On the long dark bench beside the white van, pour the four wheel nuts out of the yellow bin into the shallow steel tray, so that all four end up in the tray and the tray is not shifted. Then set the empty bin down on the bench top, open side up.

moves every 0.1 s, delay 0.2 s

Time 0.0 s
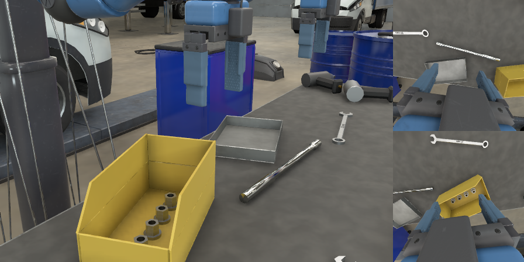C520 R506539385500600500445500417094e443504427 L566537474500600500445500417094e503504516

hold
L497503494499503500500
L492507486497508499500
L487511478495512499500
R499499500 L484514473494514499500
L482514471493516499500
L481513471493516498500
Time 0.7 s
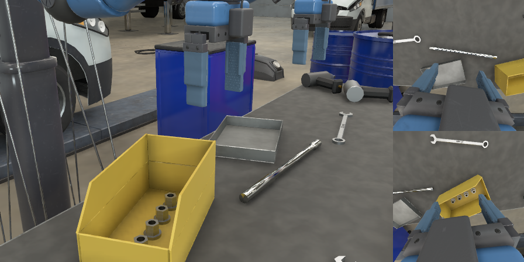C520 R507539385500600500445500417094e443504427 L562541467501600494434496425094e500506515

L480513472493516498500
L479512473493516498500
L477511473492515498500
L476510473492515498500
L475509475492515498500
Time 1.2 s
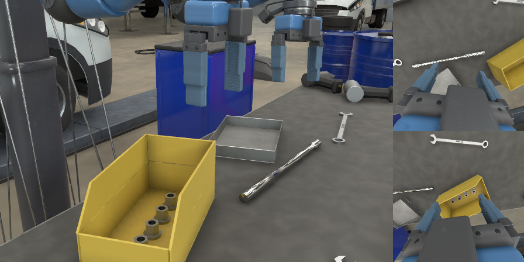C520 R506539385500600500445500417094e443504427 L551549451501598481414491450094e493511513

L474508475492515498500
L473508476492515498500
L471507477492515498500
L470508478492515498500
L469508477491515498500
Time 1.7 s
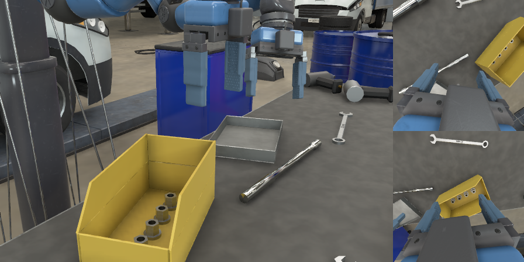C520 R506539385500600500445500417094e443504427 L537554436497594467403489479094e485516512

L467509477490515497500
L466510477490514497500
L464512476491514497500
L463515475491514497500
L467516478491512498500
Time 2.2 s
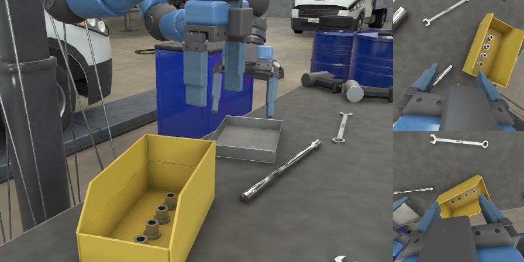C520 R506539385500600500445500417094e443504427 L519559423490588453401494509094e477522513

L474514482493509498500
L484508488496505499500
L493504496498502500500
hold
hold
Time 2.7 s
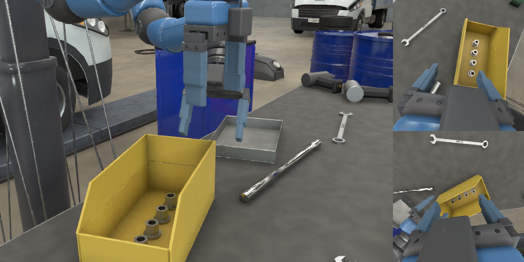C520 R506539384500600500445500417094e443504427 L505566413485582445403500526094e470525512

hold
hold
L497508495500500500480
L495517490500501500460
L494523486
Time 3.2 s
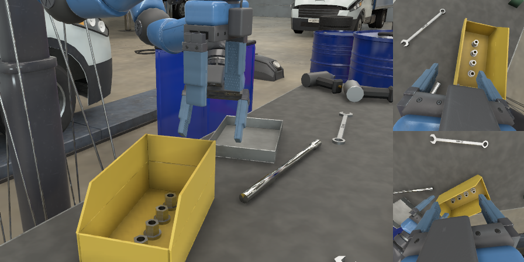C520 R506539385500600500445500417094e443504427 L505567413485582444403500526094e470525512

L494525484500500500460
L494525484
L495522485500500499460
L496518489500500499466
L497512492
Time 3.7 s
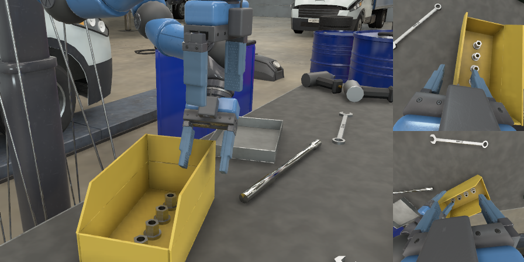C520 R506539384500600500445500417094e443505427 L502580405484582445404500527057e471521506

L498506496
hold
hold
L500499500500500500470
hold
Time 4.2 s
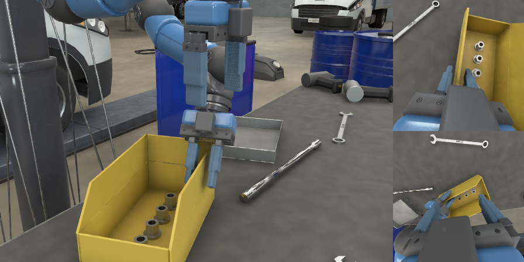C520 R506539385500600500445500417094e443505427 L500585402485582445404500527031e472516502

hold
hold
L500500501
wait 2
L500490501
L501479502
L502471503
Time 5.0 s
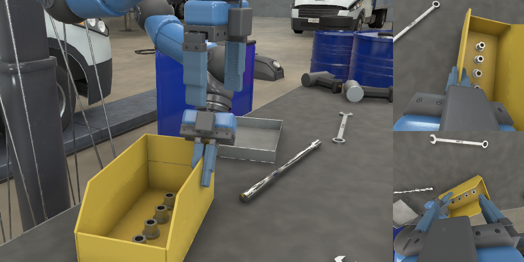C520 R506539384500600500445500417094e443504427 L501585402485582445404500527008e472516502

L503471507
L502481506
hold
hold
hold
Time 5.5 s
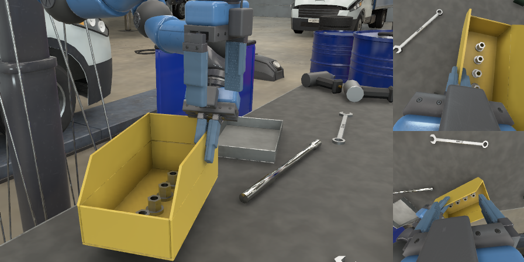C520 R506539385500600500445500417094e443504427 L502573404485582445404501527008e471520505

L499498500499500502500
hold
L503495505501503501500
L510489512504507500500
L516483519506510498500
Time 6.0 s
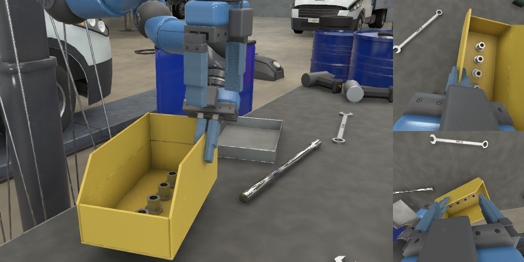C520 R506539384500600500445500417094e443504427 L502574404485582445404500527008e471520506

L520479523507512495500
L522477525507514493500
L522476526507514492500
L521475526506514492500
L520476527506513491500
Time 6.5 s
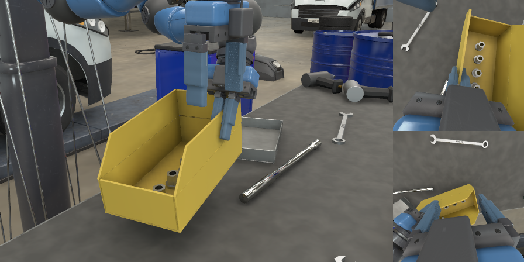C520 R507539384500600500445500417094e443504427 L511565414482589459412504547008e476516505

L519478527506513490500
L519480526506513490500
L519481526507513490500
L518482527507513490500
L518484527507513490500
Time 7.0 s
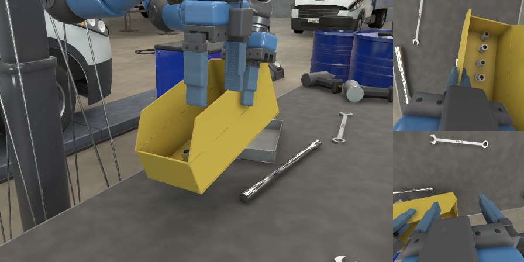C520 R506539385500600500445500417094e443504427 L522553429491596474429512569008e480515506

L517486527507512490500
L516488527507512490500
L515489527507512490500
L515490527507512490500
L515491527506512489500
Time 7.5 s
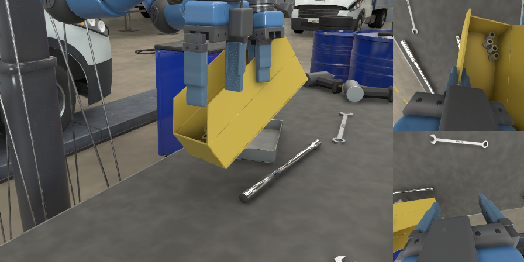C520 R506539384500600500445500417094e443504427 L532546443508599488452515586008e480517508

L515492527505513489500
L514495527505513489500
L513496527506512490500
L513498527506512490500
L512500527505513489500
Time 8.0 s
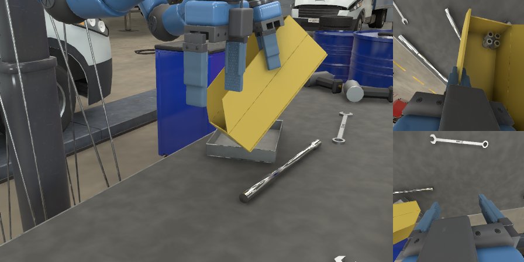C520 R506539384500600500445500417094e443504427 L541542458528596493478513597008e478523515

L509502527505513489500
L506502526504512488500
L503503526504512487500
L499506525503511487500
L496506523502510486500
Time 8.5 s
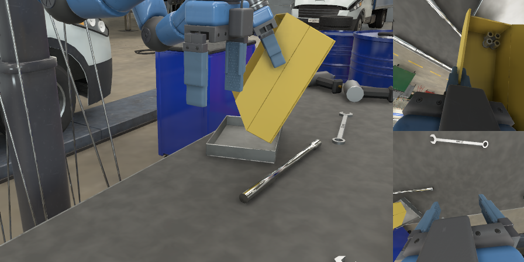C520 R507539384500600500445500417094e443504427 L547543473547588492505507600008e471532527

L491507521500508485500
L486508518498506484500
L481508514498504483500
L477509511497501482500
L475509509496500483500
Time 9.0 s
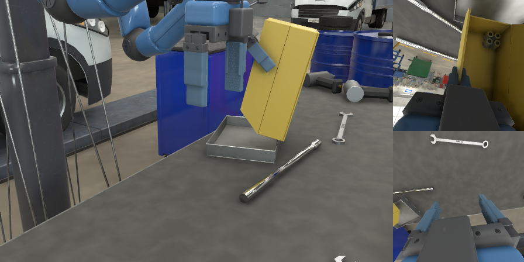C520 R507539385500600500445500417094e443504427 L544548485568571481525502597008e452541546

L475507508496500484500
L477506507497499484500
L479507506498500485500
L482508505498500486500
L483508505498500487500
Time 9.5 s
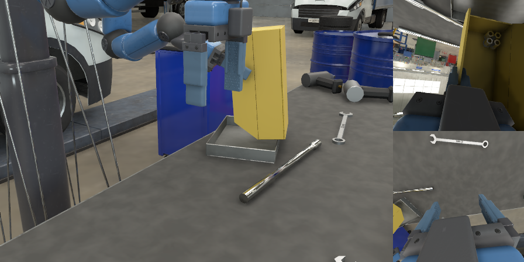C520 R506539385500600500445500417094e443504427 L531553490586544476526501597009e433542567

L483508505498500487500
L484508506498500487500
L484508505497500487500
L485508505497500487500
L486508504498500488500
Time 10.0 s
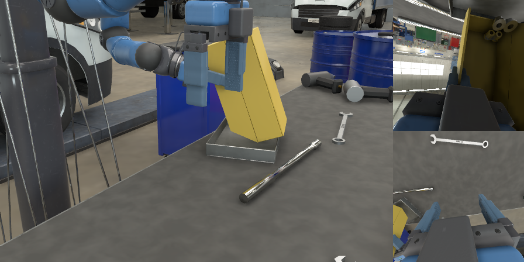C520 R506539385500600500445500417094e443504427 L521558492594521474527500596009e430540579

L489507504498500490500
L493504502498500493500
L496502501
hold
L500499500
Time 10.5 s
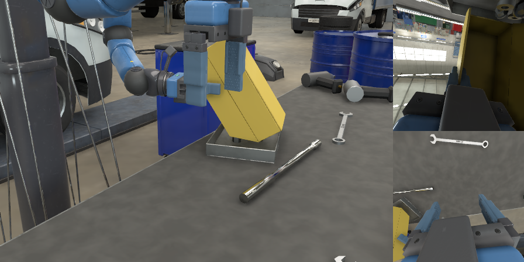C520 R506539385500600500445500417094e443505427 L514562494596501473527500596008e431539582

hold
hold
L506495499502500503500
L512490497503500509500
L517487495504499513500
L521485494505499515500
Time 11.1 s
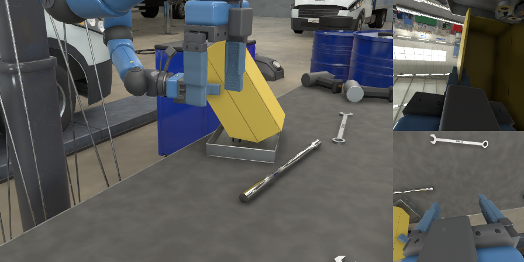C520 R506539385500600500445500417094e443505427 L515562494596503473527500596008e431539582

L524484494506500516500
L524484493506500516500
L525486492506500517500
L525488492506501517500
L526489492506501516500
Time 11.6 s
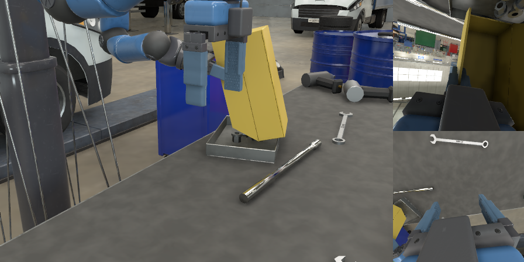C520 R506539385500600500445500417094e443505427 L527554491590535476526500597008e431541572

L525489492505500516500
L523488490505498516500
L520488488505497516500
L516489485504495516500
L511490482503493515500
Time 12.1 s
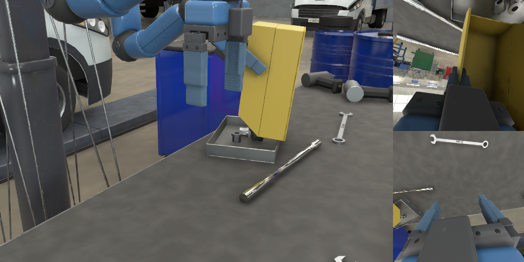C520 R506539385500600500445500417094e443505427 L541548486573566481525501597008e448542550

L505490479501490514500
L500490476499488513500
L497492475498488512500
L493493475497488512500
L490495474496487511500
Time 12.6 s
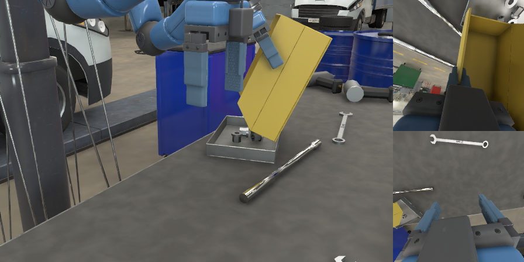C520 R507539385500600500445500417094e443505427 L547544475551586492509504600008e469534529

L488497474496487511500
L486499474496487511500
L485500474496487511500
L485502474495487511500
L484504474495487511500
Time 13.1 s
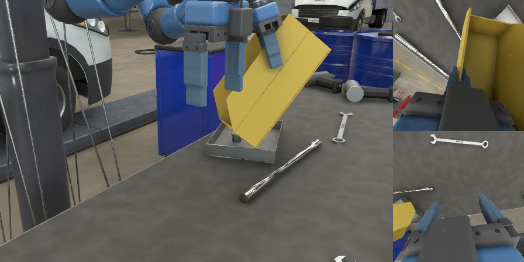C520 R506539385500600500445500417094e443505427 L542542460531595495481511598008e477524516

L483505474495487512500
L483506474495487512500
L483508474494488511500
L482510474493488511500
L482511474493488511500
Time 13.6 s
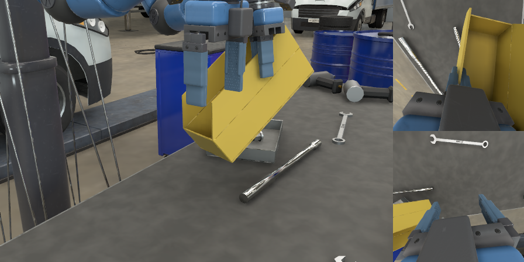C520 R506539385500600500445500417094e443505427 L533545445510599490454514588008e480517509

L481512474493487511500
L481514475493487511500
L480516475494487511500
L479518475494487511500
L479519474494487511500
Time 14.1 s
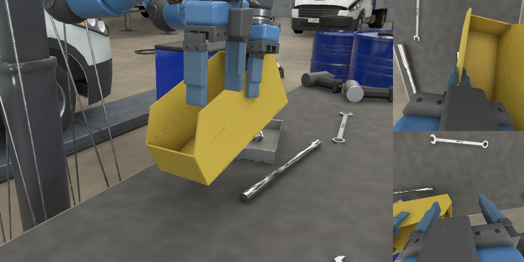C520 R506539385500600500445500417094e443505427 L523552430494597476431513571008e480515506

L478520474493487510500
L477520473492486509500
L475521472492486508500
L475522471492486507500
L477525473492487507500
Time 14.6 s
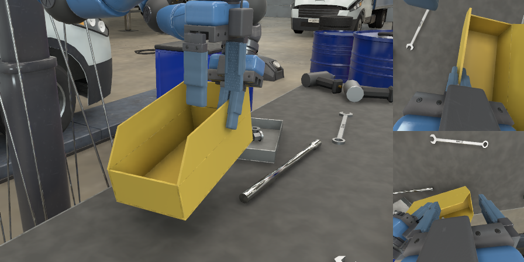C520 R506539384500600500445500417094e443505427 L511564415484590460413505548008e476516504

L481529479493489506500
L489529488496493503500
L495525495498498501500
L499518499
L500512501500501501526
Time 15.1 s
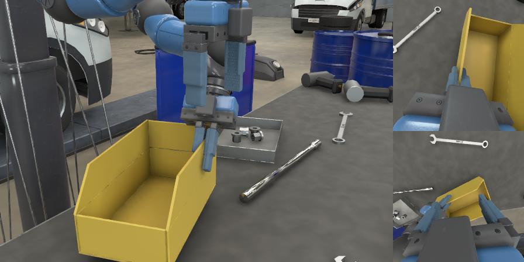C520 R506539384500600500445500417094e443505427 L501579402485583446404501527008e471518503

hold
L500501501
L499500501499500500500
hold
hold
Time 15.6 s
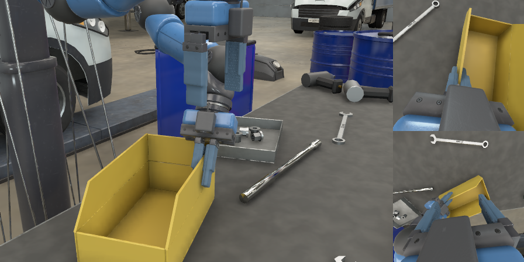C520 R506539385500600500445500417094e443504427 L501585401484582446404500528015e472516501

hold
hold
L502490507500500500520
L504478514500500500540
L506470520
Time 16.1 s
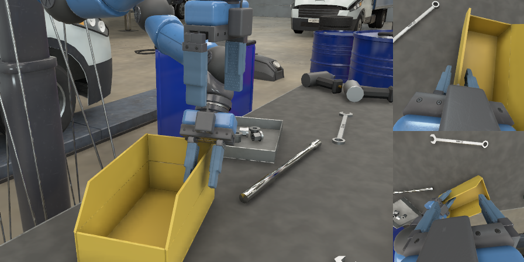C520 R506539385500600500445500417094e443505427 L501584402484582445404500528034e472516502

L506466523500500500540
L507466524500500500540
L506467522500500501540
L506471519500500501530
L504478514
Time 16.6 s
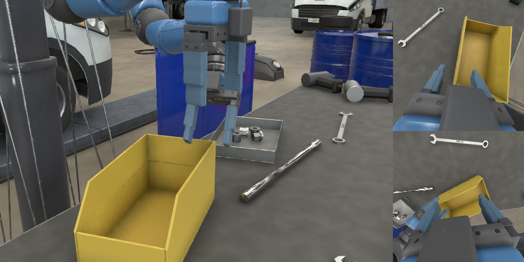C520 R506539385500600500445500417094e443504427 L504567414485582444404501527071e470525512

L502488508
hold
hold
hold
hold
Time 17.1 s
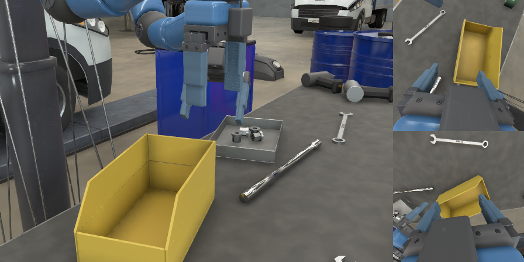C520 R506539385500600500445500417094e443504427 L505559419484582445404500527094e470527516

hold
hold
hold
hold
hold
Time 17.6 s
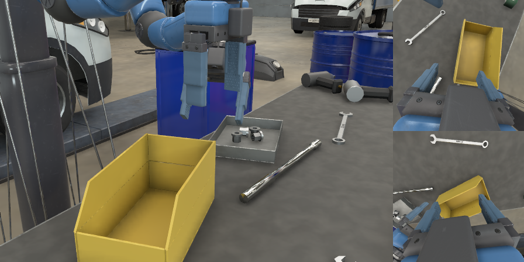C520 R506539385500600500445500417094e443504427 L505559419484582445404500527094e470527516

hold
hold
hold
hold
hold
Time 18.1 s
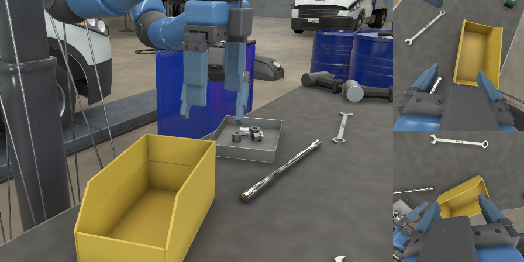C520 R506539385500600500445500417094e443504427 L505559419484582445404500527094e470527516

done
